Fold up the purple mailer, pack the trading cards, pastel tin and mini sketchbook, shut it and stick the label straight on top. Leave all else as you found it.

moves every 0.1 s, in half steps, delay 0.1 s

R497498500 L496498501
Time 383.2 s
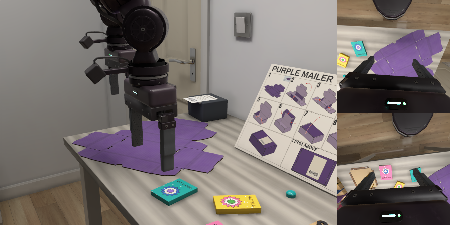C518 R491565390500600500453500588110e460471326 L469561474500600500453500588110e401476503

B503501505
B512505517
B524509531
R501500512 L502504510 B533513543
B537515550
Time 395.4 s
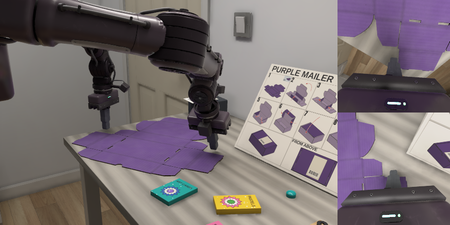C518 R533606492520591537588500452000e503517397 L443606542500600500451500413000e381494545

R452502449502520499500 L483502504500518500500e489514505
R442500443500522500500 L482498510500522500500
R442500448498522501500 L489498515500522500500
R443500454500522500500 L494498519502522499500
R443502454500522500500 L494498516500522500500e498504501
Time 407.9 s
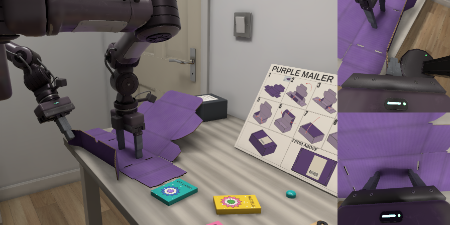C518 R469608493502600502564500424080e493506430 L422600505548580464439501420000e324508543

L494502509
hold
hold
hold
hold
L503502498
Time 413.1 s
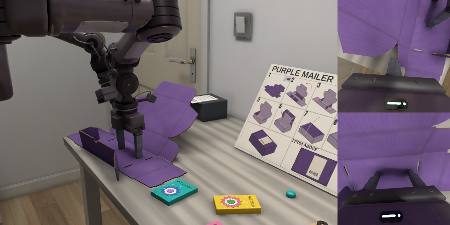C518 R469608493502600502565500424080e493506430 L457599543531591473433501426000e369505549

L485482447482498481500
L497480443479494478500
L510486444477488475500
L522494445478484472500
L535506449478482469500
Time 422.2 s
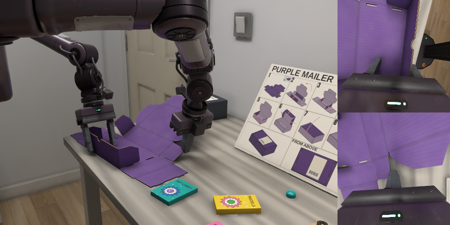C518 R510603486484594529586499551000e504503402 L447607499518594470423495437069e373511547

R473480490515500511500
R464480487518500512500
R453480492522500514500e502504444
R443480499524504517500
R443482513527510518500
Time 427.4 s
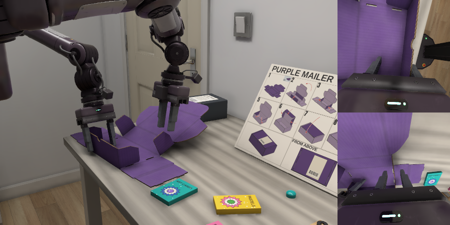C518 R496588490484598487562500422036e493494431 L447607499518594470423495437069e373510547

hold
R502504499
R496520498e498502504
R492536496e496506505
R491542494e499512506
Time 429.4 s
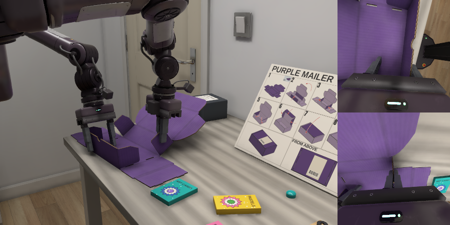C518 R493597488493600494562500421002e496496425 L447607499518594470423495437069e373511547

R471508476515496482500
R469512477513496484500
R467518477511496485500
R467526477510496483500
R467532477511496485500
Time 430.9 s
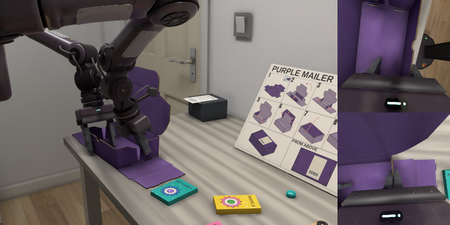C518 R483602479530593523559500420003e501498415 L447607499518594470423495437069e373511547

R493516490495500506500
hold
hold
R495512493 L493478497
R497508495 L490436497496496505500
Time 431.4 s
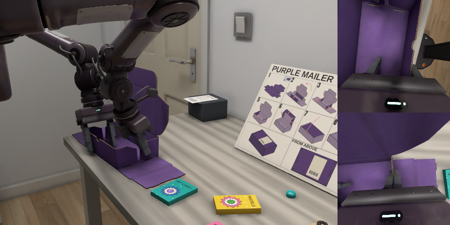C518 R483602479530593522559500420002e501498415 L447606499518594470423494437070e373511547

L491410501489478505500
L485414510483458507460
L480432531480448507460
L475450554477446506460
L469466578477446506500e415490501
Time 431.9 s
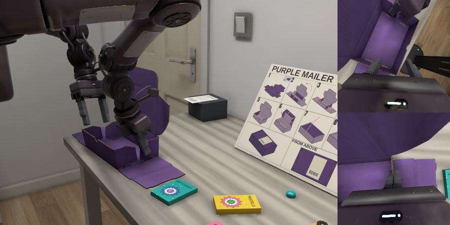C518 R483602479529593521559500420002e501498414 L443586504524590464448481417070e360505550

L469480591480448507500
L472490596482448505460
L475494596482448505466
L483492590481448504500
R497510492499500506500 L493492581479448505500
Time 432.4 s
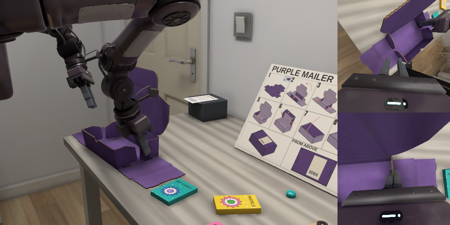C518 R483602479529593521559500419002e501497414 L436581531538585463496461408014e338504548

R499510491507500510500 L496498574480448507500
R500510490514500517500 L492512569482446505500
R500510490519500521500 L483538559482446505500
R500510490522500521500 L473562546482452505500
R500510490519500521500 L483552522490470502500
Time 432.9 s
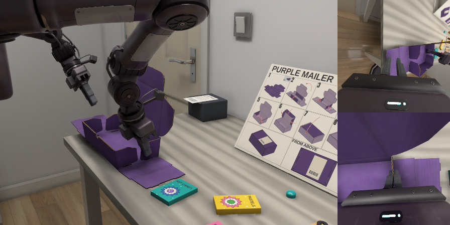C518 R483602479519592534559517421002e504498402 L432587550551580470542446427014e330506545

R499510491515500518500 L501530494
R499510491508500511500 L519512472
L531504456501500502500
L536494450
L534486451e523500508
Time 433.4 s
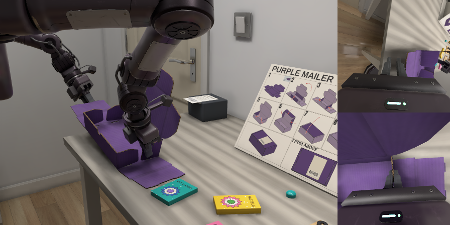C518 R484602478511589545557531424002e505501388 L436593545553580472549444433014e331509545

Re500498510 L531480456499500498500e516496506
L523478464498500497500e513496505
L514492478e512502504
R495510496493500500500 L505510489
R493510497485500493500 L503520493501500502500
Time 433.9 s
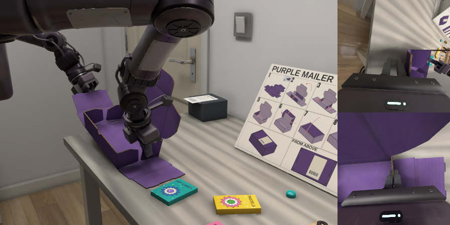C518 R484602478511589544556531424002e505500389 L442590537554579471548443434014e334508546

R493510497478500489500 L504518492504500502507
R492510499474498487500 L506512491
R493510497475498486500 L508502490500500500515
R493512497478498486500 L510492483
R493512497482498488500 L515484477498500497509
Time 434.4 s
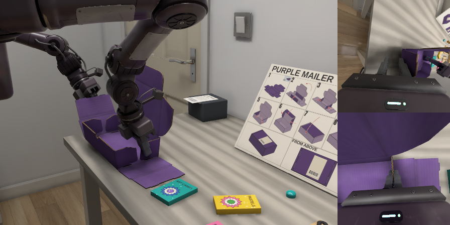C518 R483602479524593528559509420002e504498405 L443593535553580472549444433029e336510547

R494514495486498490500 L519478472494500495500
R494516495491498491500 L521476468491500494507
R494516492495500493500 L523484467496498491500
R494518492 L524494468503494490500
R496516491497498502500 L523504469511490492500
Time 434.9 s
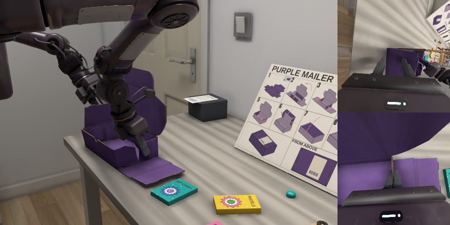C518 R482603479534591524559499419002e501498416 L449589527558575470546439436045e337511547

R496516491498498504500 L524508468518488490500
L523516469523486494500
L519520475528488498500
L512526479533490501500e536512506
L508528487539490504500
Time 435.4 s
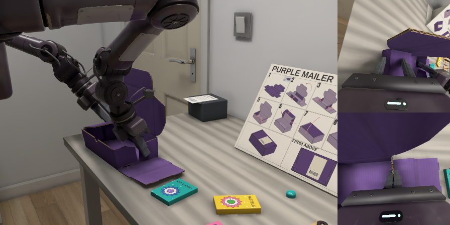C518 R482603479535590525559500419002e501499415 L454592521565576492551450430045e340514547

L501526494543492509500
L496526501542494514500
L493526505541496520500
L493522507542498522500
L500520510544500521500
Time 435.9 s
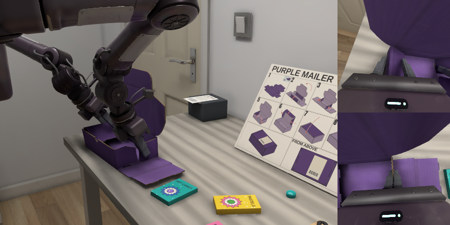C518 R482603479535590525559500419002e501499415 L454598520556579526558485420045e354518548

L505518514541500520460
L505510511526500513460
L502504503511500505460
L498502501
L498500501500498500466
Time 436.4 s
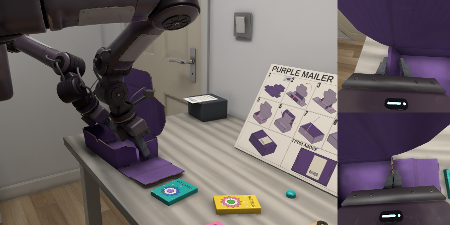C518 R482603479534590525559500420002e501499415 L455601523548576545558511419027e368524545

hold
L505504497
L499506496493500497500
L495506496487500492500
L493506497492498496500
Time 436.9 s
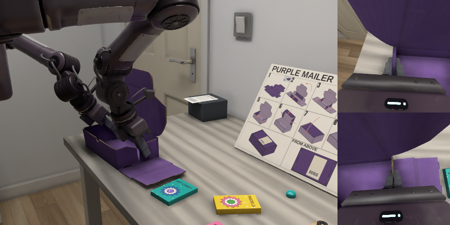C518 R483603479534591525558500419002e501499415 L454600523552576539558502419008e364521547

R493514497496498505500
hold
hold
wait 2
R495514496496498505508 L496512498498502501508
L496518498
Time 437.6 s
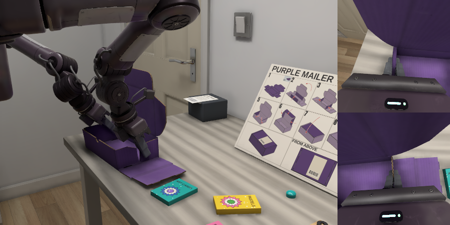C518 R482603479534591525559500419002e501499415 L454600523553576539559500420008e362520547

R493514497 L496526498
L496532498
L496538498
R494510499498498504508 L497534500500502503508
L497536500
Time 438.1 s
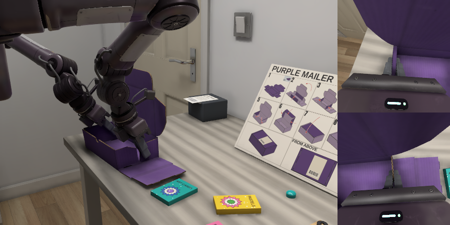C518 R482604478533591524559500419003e501499415 L454602522552576538559500420009e362520547

R494508499498500501521 L498534501
L500534500
L498534501
L498536501
hold
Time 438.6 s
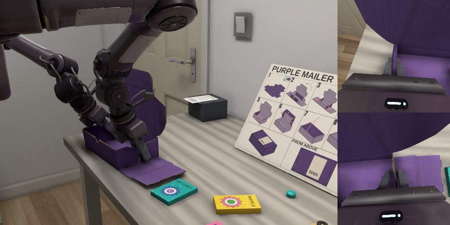C518 R481605478532592523559500419024e501500415 L454603522551578536560498420009e362521547

hold
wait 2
R504502499
hold
hold
R504500499
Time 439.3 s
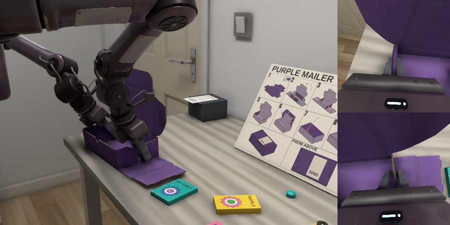C518 R481605478532592523559500419024e501500415 L454603522551578536560497420009e362521547

hold
L498532501
L498518501
L496506501512504499510
L497502500508502497504
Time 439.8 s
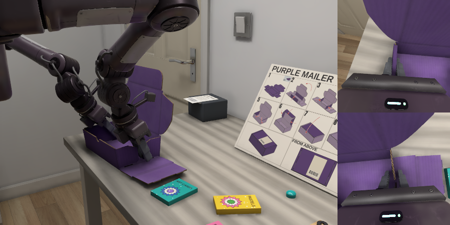C518 R483605478532592523559500419024e501500415 L454603522550579536560499420009e362522547

hold
hold
L500504500505502494500
L499506498
L499506498504502495497
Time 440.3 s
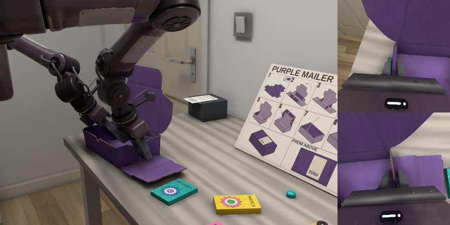C518 R482605478532592523559500419024e501500415 L454602523550578537560500420013e362521547

hold
L497508500505502497497
hold
R498500501
L497512500
L497518500
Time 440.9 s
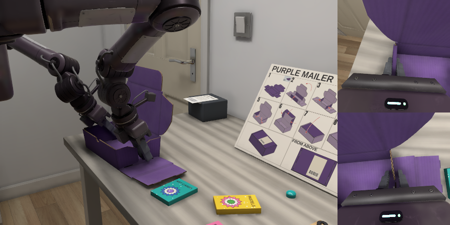C518 R482605478532592523559500419024e501500415 L454602523551578537560500420009e362521547

L497522500
L497526500
L497530500
L496534498
L496536498
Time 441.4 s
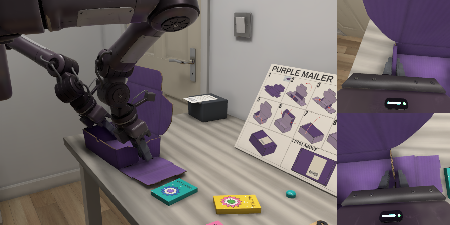C518 R482605478532592523559500419024e501500415 L454602523551577538560500420009e362521547

L496538498
L496540498
L496542498
L494540499
L494538499
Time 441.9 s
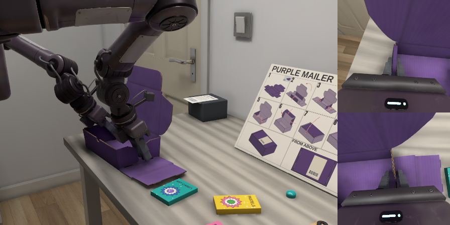C518 R482605478532592523559500419024e501500415 L454603523552577537560498420009e362522547

L494536499
hold
hold
R499468498e499474496 L497518500506504498495
R498436494501500502500 L497502500506504498495
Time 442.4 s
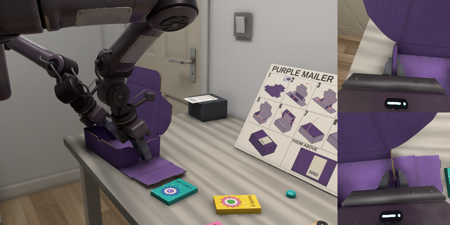C518 R482605478532592523559500419024e501500415 L454603523551577537560498420009e362522547

R500426490509498509500 L497498500508502497495
R505432482514498517491 L500496497
R520442469517498520500
R537456459517498520500
R548468454517498520500 L500502497502500499500
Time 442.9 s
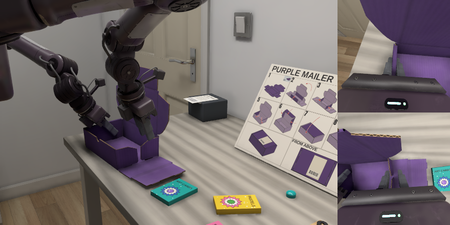C518 R485586473520592534559516421016e504491395 L454602523552577538559500419009e362521547

R552476449517498520500
R551482447517498520500
R546490448517498520500 L499500498499500496500
R544500452517498520500 L497502502491500491500
R541512454517498520500 L495502503482500485500
